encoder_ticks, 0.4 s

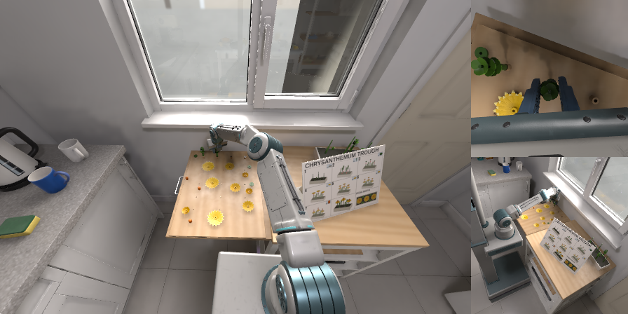R joints -8 75 41 52 -52 46 20, 760 310 45, 31 15 -94, 45 -89 1, 25. Torso joints 534. Base. Head 3 46. Camera 4 154 767, 70 3 -72, 5 -100 0
1961,2903,2515,2637,1454,2574,2275,25,534,0,0,2048,2080,2568

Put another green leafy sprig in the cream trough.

1967,2878,2519,2652,1463,2586,2273,0,534,0,0,2048,2080,2568
